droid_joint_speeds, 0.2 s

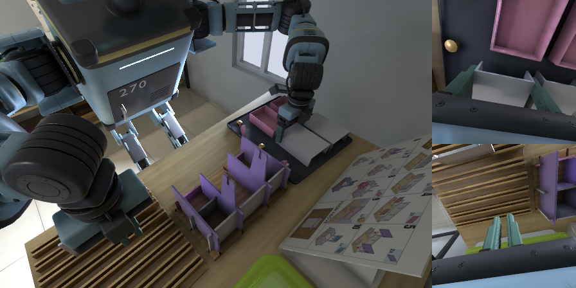R joints 133 49 -90 98 -82 97 -130, 533 -269 948, 0 0 -100, 0 100 0, 12. L joints 123 54 -101 106 -92 80 -133, 506 281 806, 1 0 -100, 10 99 0, 92. Torso joints 335. Base. Camera 746 -237 1322, -53 43 -73, 66 75 -4

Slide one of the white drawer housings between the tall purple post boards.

[0.01, 0.00, 0.00, -0.01, 0.00, 0.01, 0.00, 0.89, 0.43, 0.03, 0.08, 0.07, 0.36, 0.34, -0.01, 0.25, -0.004, 0.000, 0.000, 0.00]
